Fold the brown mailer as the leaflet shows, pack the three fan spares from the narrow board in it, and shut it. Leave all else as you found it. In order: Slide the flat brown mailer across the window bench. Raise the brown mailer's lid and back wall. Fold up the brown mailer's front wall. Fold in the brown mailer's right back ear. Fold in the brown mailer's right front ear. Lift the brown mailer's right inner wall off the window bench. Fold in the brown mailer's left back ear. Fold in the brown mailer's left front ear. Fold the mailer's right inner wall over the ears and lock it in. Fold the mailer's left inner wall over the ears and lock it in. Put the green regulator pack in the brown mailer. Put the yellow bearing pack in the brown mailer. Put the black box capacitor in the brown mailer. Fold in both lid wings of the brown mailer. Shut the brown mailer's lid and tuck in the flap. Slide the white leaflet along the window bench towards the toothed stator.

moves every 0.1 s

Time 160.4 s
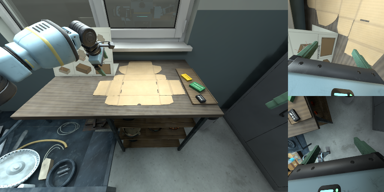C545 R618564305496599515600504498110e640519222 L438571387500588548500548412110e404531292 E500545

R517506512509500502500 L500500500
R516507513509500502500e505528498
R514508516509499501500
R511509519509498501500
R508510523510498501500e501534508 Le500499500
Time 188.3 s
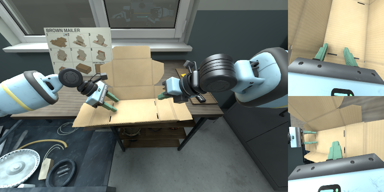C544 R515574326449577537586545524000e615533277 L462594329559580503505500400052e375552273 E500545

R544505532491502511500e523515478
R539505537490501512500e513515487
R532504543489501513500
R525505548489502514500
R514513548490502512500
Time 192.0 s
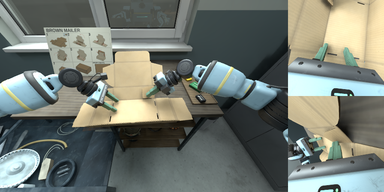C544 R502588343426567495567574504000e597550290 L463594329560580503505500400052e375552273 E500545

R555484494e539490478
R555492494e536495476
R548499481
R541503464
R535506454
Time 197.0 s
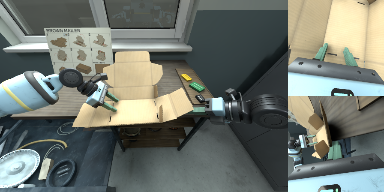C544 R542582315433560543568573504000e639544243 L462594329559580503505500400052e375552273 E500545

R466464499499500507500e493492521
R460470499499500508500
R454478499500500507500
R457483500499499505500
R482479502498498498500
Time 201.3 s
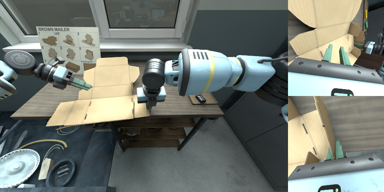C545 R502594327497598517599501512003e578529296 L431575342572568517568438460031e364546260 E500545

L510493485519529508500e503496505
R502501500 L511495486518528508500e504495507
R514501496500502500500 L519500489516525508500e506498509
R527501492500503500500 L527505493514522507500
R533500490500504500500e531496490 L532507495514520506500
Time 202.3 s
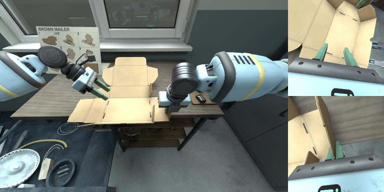C545 R526594320499598518600501502003e599528288 L457578332560580501510493401052e375546273 E500545

R519501494 L518526498508511503500
L506540499503504501500e502514500
L499539500
L498529501
L499521501
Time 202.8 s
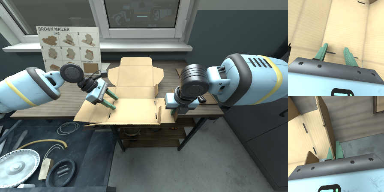C545 R531594318499598518600501500003e604528285 L461594332558581500500501400053e377552275 E500545

L500518500
L500519500
hold
hold
R502491500500501499540
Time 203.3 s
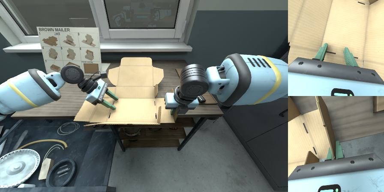C544 R531594319499598518600501500003e604528286 L461594332560580500500500400053e377553275 E500545

R503478500500502499540
R503460501500501500540e503478493
R501447501500500500540e501471492
R500439501500500500529e498470492
R498441502e494472494
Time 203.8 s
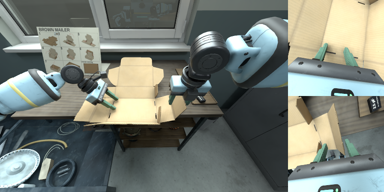C544 R532571318500598518600501498064e605517282 L461594332560580500500500400053e377553275 E500545

R488450505e485475500
R475460510499500500468
R459480515
R447498518
R444513519e447500520
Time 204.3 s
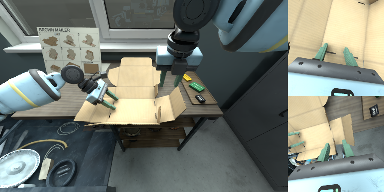C544 R515555323500599517600501498033e588509288 L461594333560580500500500400053e377553275 E500545

R450523518
R467539513
R485555508
R496563505e499527509
R499563503
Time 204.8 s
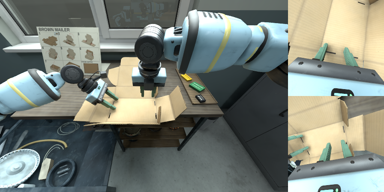C544 R500577328500599517600500498032e574518295 L461594332560580500500500400053e377553275 E500545

R500555502
R500548501500500500500
R500534502
R499523501e497509502 L499515500
R500518502 L495497500498497502500
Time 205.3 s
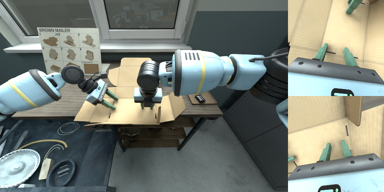C544 R500596328500598518600500498033e573528298 L461594333559580500500500400052e377553276 E500545

L490478500495493500460
L484470502491485497460
L480477501485478494460e485487487
L479485501482475493465e484491484
L479488502482474493500
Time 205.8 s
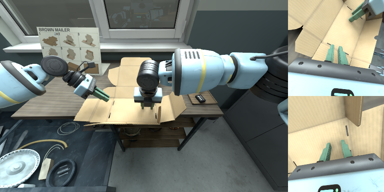C544 R500595328500598518600500498033e573527297 L454584332563578502525482405014e371548270 E500545

L479490503482474492500
L478491504482475492500
L478493508481475493500
L479495513481475493500
L479499520482475492500
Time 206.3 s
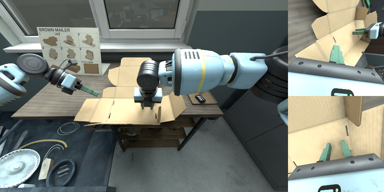C544 R500596328500598518600500498033e573527297 L441578335571570510561446443000e365547262 E500545

L479504527482475493500e500498500
L479511537483476493500e507500511
L481517546484477494500e514504518
L488526547487481495500e520509524
L496531543491486496500e523511525
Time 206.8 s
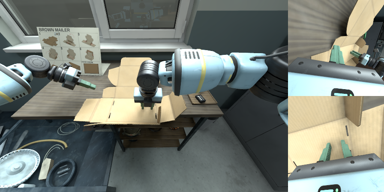C544 R500596328500598518600500498033e573527297 L431584354573565520568427491000e370549269 E500545

L504531531495493498500
L508525519
L506515510
hold
L500502502
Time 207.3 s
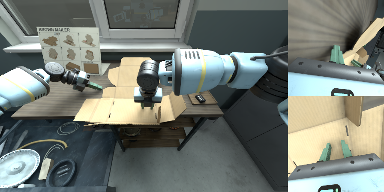C544 R500595328500598518600500498033e573527297 L433594363573565522567426498000e377553276 E500545

hold
hold
hold
L507502501
L515501499
L523501496499500500500
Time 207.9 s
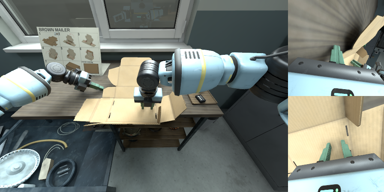C544 R500595328500598518600500498033e573527297 L437594362573565522567426498000e378553276 E500545

L524499494498501500500
L516492486496504500500
L509484478493508500500
L511482475491510500500e499487502
L516483478491510500500
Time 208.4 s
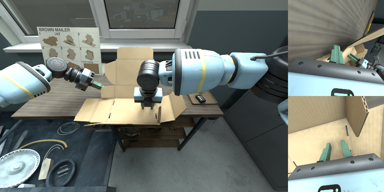C544 R500595328500598518600500498033e573527297 L444587353574567510567426498000e377550276 E500545

L519483484493508500500
L525486488494506500500
L529493492
L530500495499501500500
L529509497
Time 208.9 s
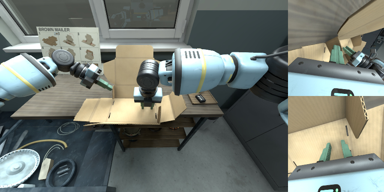C544 R500595328500598518600500498033e573527297 L457581346574567499567426498000e381547279 E500545

L529516499e511504508
L525522502
L520524504
L510518504
L499506503
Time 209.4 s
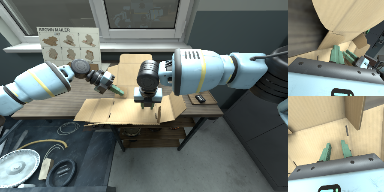C544 R500595328500598518600500498033e573527297 L469589346574567498567426498000e386551283 E500545

L479491502
L458481501
L446484500e477489484
L446495496
L455501480
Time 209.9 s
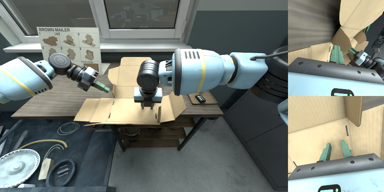C544 R500595328500598518600500498033e573527297 L448583345574567499567426498000e376548276 E500545

L464504462
L469504453
L472505450
L478508448e472494451
L484511447e476493450
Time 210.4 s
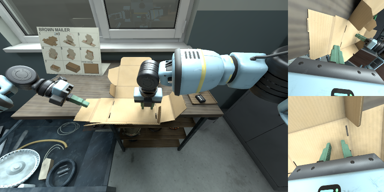C544 R500595328500598518600500498033e573527297 L433585323574567499567426498000e359547251 E500545

L492515446e481494452
L501517448e486495457
L518512462e493497476
L531506480e500502499
L529497503e505502518
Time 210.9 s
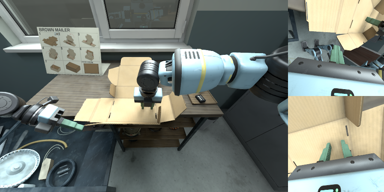C544 R500595328500598518600500498033e573527297 L437591297574567499567426498000e353545235 E500545

L519489521e508501527
L512484530e509502528
L511484531
L517486529
L524489525
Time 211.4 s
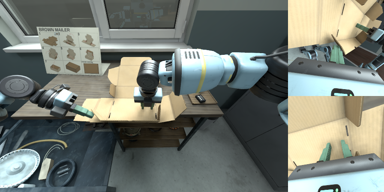C544 R500595328500598518600500498033e573527297 L446583310574567498567426498000e358546250 E500545

L530495518
L533501511
L533509503
L532515496e510503515
L527520488
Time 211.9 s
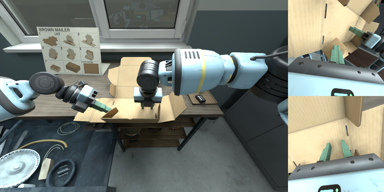C544 R500595328500598518600500498033e573527297 L461584313574567498567426498000e365548262 E500545

L521521484
L511515489
L500505499
L481494509
L460485516499501500540
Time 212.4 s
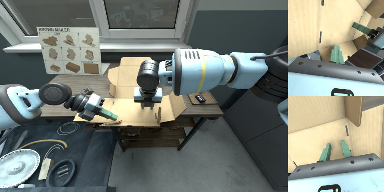C544 R500595328500598518600500498033e573527297 L465589309574567498567426498000e365549261 E500545

L451482513501504501540
L455485506503508503540e490489485
L471485507506514507540
L488484512509520509540
L499485515510524510540
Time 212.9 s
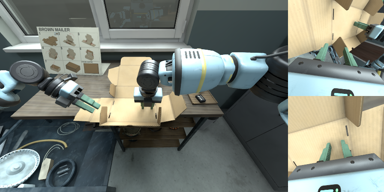C544 R500595328500598518600500498033e573527297 L447579314567574490571433478057e363544259 E500545

L501486516511524511540
L502488516511523511539
L502490515510523511500
L504493513510524511500e523486525
L504495512510523511500e521486520
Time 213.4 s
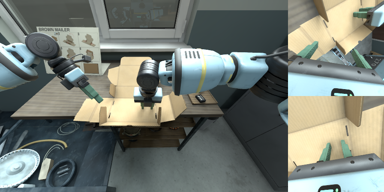C544 R500595328500598518600500498033e573527297 L448572321544588481562455436110e374539274 E500545

L505497512511523511500e520489518
L505499512511523510500e520490517
L506501511510523510500e519491515
L506499512510523510500e519488513
L506501511510523511500e517491511
